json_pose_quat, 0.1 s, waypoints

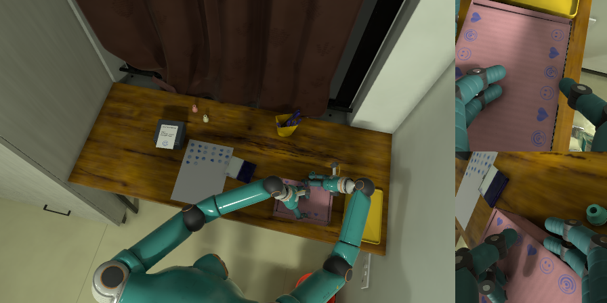R 581 -309 926, 21 74 -64, 51 -64 -57, 28, tips 0 -24 145, 12 23 147, -12 21 146. L 471 -306 931, 7 -58 -81, -98 -17 3, 59, tips 0 39 145, 12 -35 146, -12 -40 146. Base. Camera 44 -156 2242, 41 13 -90, 23 -97 -4
{"right": {"position": [0.581, -0.309, 0.926], "rotation": [0.372, -0.882, -0.204, -0.204], "gripper": 0.028, "thumb": [0.000, -0.024, 0.145], "index": [0.012, 0.023, 0.147], "middle": [-0.012, 0.021, 0.146]}, "left": {"position": [0.471, -0.306, 0.931], "rotation": [0.208, 0.732, -0.610, 0.224], "gripper": 0.059, "thumb": [0.000, 0.039, 0.145], "index": [0.012, -0.035, 0.146], "middle": [-0.012, -0.040, 0.146]}, "base": [0.000, 0.000, 0.000]}

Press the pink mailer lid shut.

{"right": {"position": [0.580, -0.310, 0.926], "rotation": [0.372, -0.883, -0.199, -0.205], "gripper": 0.029, "index": [0.012, 0.022, 0.147]}, "left": {"position": [0.469, -0.307, 0.929], "rotation": [0.232, 0.740, -0.601, 0.195], "gripper": 0.062, "thumb": [0.000, 0.040, 0.145], "index": [0.012, -0.039, 0.147], "middle": [-0.012, -0.038, 0.147]}}
